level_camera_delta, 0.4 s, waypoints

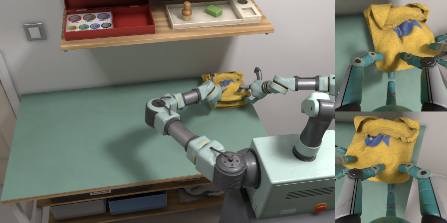R 390 1121 1278, -46 69 56, 85 52 6, 40, tips 0 -28 146, 24 14 146, -24 14 146. L 244 1123 1256, 28 69 67, 84 -52 19, 43, tips 0 31 147, 25 -14 146, -25 -14 146. Base. Camera 1993, 1 70 71, 100 -1 0

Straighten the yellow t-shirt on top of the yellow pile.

R500496498500500500511t500494500i505503500m495503500 L502497499500500500508t500502500i504498500m496497500
